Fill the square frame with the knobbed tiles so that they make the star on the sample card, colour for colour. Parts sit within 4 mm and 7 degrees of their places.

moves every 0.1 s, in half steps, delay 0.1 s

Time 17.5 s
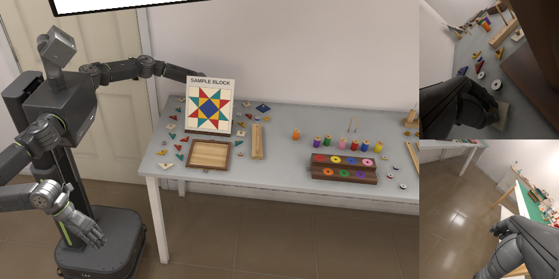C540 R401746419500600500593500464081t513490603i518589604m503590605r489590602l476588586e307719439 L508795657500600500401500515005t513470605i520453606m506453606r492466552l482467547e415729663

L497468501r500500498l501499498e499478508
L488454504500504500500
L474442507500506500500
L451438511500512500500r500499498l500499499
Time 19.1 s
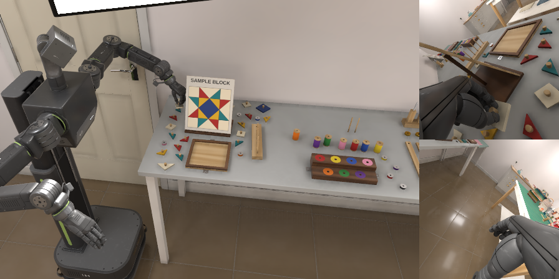C540 R401746419500600500593500464081t513490603i518589604m503590605r489590602l476588586e307719439 L453776643501600501413500550005t513470605i520453606m506453606r492465549l482466545e369713688

L475504368499520502500
L505506362499520502500
L534508365497520501500
L555510371498518499500e628530458
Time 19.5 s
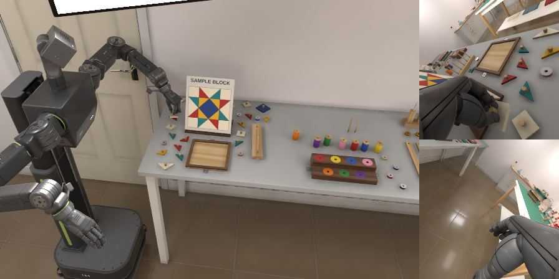C540 R401746419500600500593500464081t513490603i518589604m503590605r489590602l476588586e307719439 L452776622500600501419499559005t513470605i520453606m506453606r492465549l482466545e380716685

L573512380498518499500e631528446
L585514387498518499500
L595516396500516500500
L598520405501516498500
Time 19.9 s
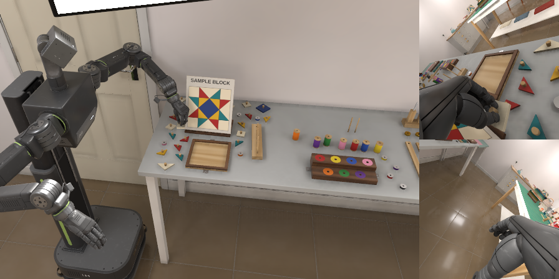C540 R401746419500600500593500464081t513490603i518589604m503590605r489590602l476588586e307719439 L465779603499600500426499567005t513470605i520453606m506453606r492465549l482466545e401721676

L595522417499514497500
L583526432499512497500
L567526449499508497500
L548526465499506497500
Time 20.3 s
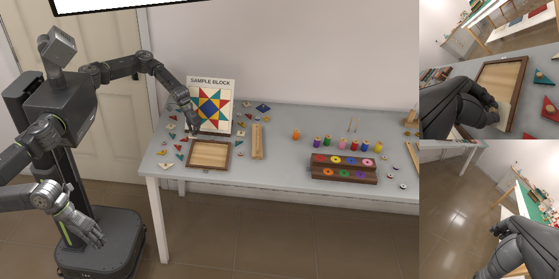C540 R401746419500600500593500464081t513490603i518589604m503590605r489590602l476588586e307719439 L479783591499600500431499572005t513470605i520453606m506453606r492465549l482466545e415725663

L529524481
L514518493
L505512498
hold
